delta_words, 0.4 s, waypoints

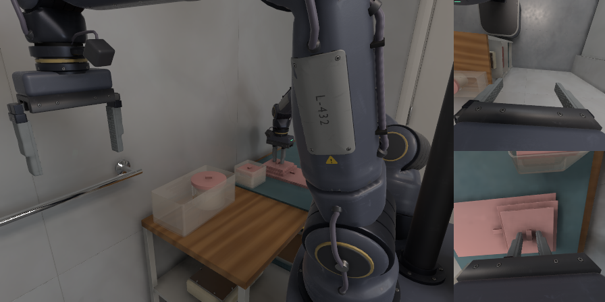R 235 468 1181, 0 100 0, -78 0 63, 28. L -220 147 395, 0 100 0, -63 0 -78, 110. Base. Camera 534, 0 34 94, 100 0 0

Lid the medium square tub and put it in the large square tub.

R down 3 close 28 L right 0 B500500500
